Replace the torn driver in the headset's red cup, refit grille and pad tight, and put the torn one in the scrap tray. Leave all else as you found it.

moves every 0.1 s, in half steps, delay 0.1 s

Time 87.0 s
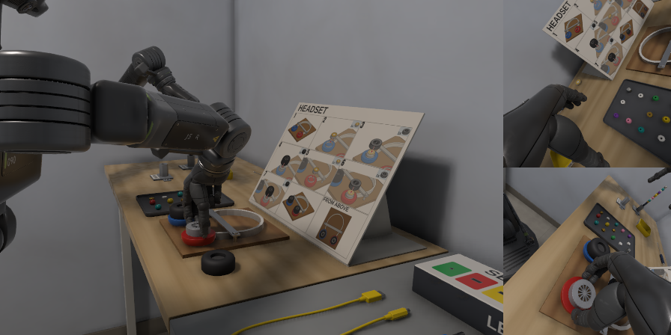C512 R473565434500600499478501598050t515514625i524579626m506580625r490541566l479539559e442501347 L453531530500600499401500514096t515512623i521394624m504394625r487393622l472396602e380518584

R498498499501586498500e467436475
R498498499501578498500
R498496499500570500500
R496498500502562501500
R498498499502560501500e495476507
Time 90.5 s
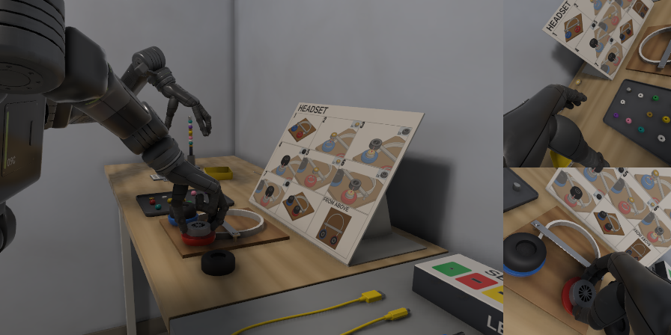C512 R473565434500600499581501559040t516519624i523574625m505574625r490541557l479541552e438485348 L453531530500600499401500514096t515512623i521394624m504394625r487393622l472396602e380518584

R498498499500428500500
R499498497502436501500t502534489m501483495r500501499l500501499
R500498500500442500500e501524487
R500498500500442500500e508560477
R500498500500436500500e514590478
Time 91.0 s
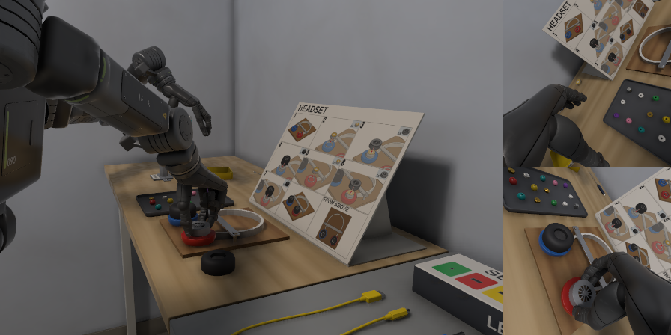C512 R473565434500600499538501592040t516519624i524573625m506574625r490543556l478542551e437488345 L453531530500600499401500514096t515512623i521394624m504394625r487393622l472396602e380518584

R498498499500426500500e519600486
R498498499500418500500e523596501
R498498499500406500500
R498498499500392500500
R498498499500382500500e552528577
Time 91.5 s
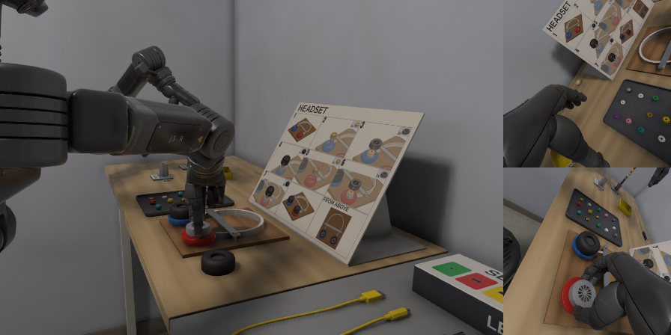C512 R473565434500600499467501594040t516519624i524573625m507574625r490543556l478542551e444508348 L453531530500600499401500514096t515512623i521394624m504394625r487393622l472396602e380518584

R498498499500380500500
R500498500500376500500e549506602
R498496499500376500500e543494606
R498496499498376499500e533482604
R498496499498378499500
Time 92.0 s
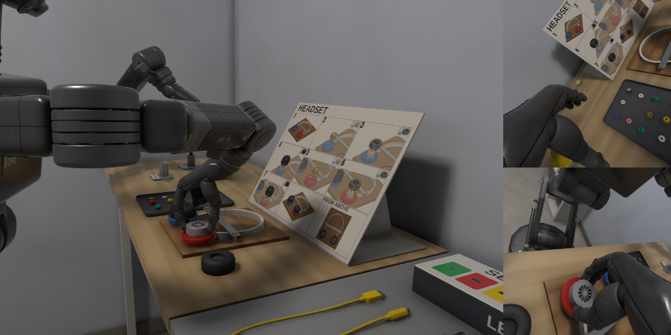C512 R473565434500600501402500520040t516519624i524573625m507574625r490543556l478542551e455509371 L453531530500600499401500514096t515512623i521394624m504394625r487393622l472396602e380518584

R500496500498406499500e515484572
R498494499498450499500
hold
hold
hold
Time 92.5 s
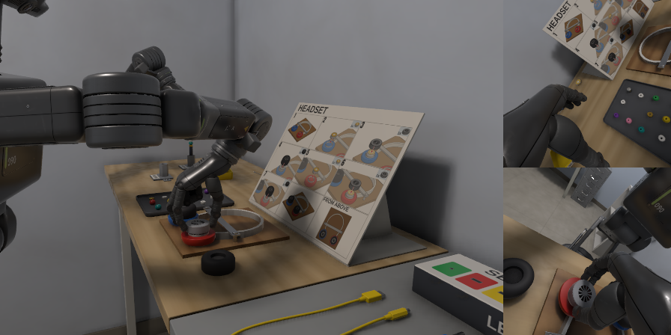C512 R473564434500600500403500478040t515519624i524573625m507574625r490543556l478542551e456507380 L453531530500600499401500514096t515512623i521394624m504394625r487393622l472396602e379518584

hold
hold
hold
R500498496
hold
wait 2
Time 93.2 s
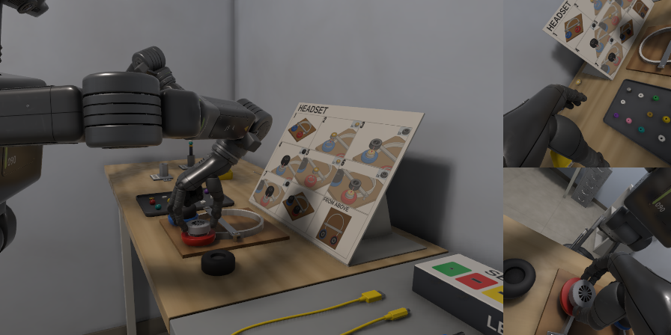C512 R473564434500600500402500478040t515519624i524573625m507574625r490543556l478542551e456506380 L453531530500600499401500514096t515512623i521394624m504394625r487393622l472396602e380518584

hold
Lr500502501
Li501500500m501500500r500525500l501510505
Li502500500m502500500r501555484l504540505
Lr502560458l507562484
Li502500500r502540446l506553457
Ll503526455
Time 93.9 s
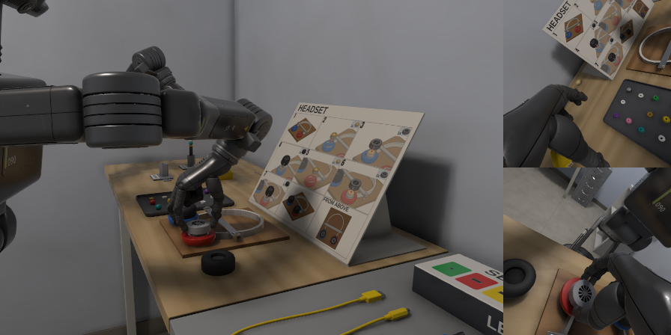C512 R473564434500600500402500478040t515519624i524573625m507574625r490543556l478542551e456506380 L453531530500600499401500514096t515512623i523395624m506394625r489460576l479462578e380518584

Ll500503472
Lr500500495l500499491
R499494497500504500500 L499500493502502501500t500497501i500506501m500503500l501499496
R499474497500516500500 L504504471502508501500t500491501i500512501m500509500l501500498
R504452491501530498500e492472477 L509510443503514499500t500489501i500514501m500512500
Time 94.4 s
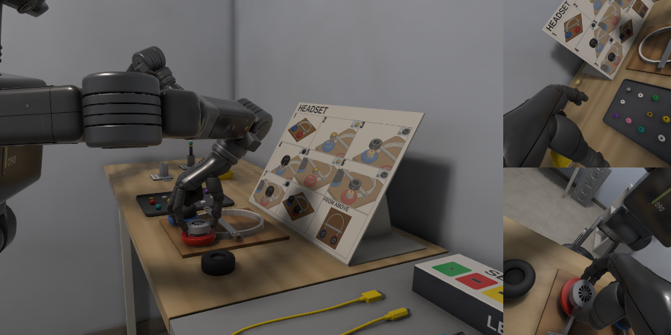C512 R473563434500600500402500482040t515519624i524573625m507574625r490543556l478542551e456506379 L453531529500600500401500516095t515509624i524401625m506397625r490460566l479461560e381518584

R514438469501540498500 L516514413501518498500t500489500i500512500m500512500
R527434442500546500500 L521518391503520499500t500489500i500511500m500512500
R541444415502550501500 L525520373503522499500t500487500i500511500m500512500
R551456398500554500500e475486428 L527518363503524497500t500486500i500511500m500512500e616514435
R554470386500556500500e471490431 L526518359502524496500t500488500i500505500m500512500e611510424
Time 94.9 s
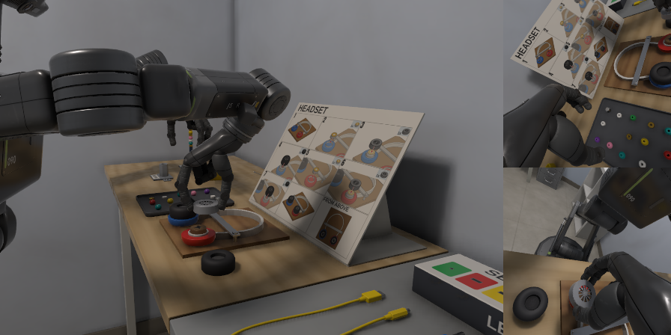C512 R482548416500600500403500526040t515519624i524573625m507574625r490543556l478542551e452500365 L460537499501600502406500535053t515488624i524421626m506418625r490460566l479461560e405523573

R554478386500556500500e472496440 L526516361502524496500t500496500i500505500m500505500e605508415
R552490390500556500500e475506448 L526518361502526496500t500497500m500504500e597510407
R549502397498554499500e479510458 L526518361502526496500t500501500i500501500m501500500
R543514412498552499500t504535488m499483494e483516464 L527520361501526498500t501485498i499507499m500508498r500499499l500500499
R535522430500548500500e484514471 L527522363501526498500t500498500i500501500m500501500r501500500l501500500
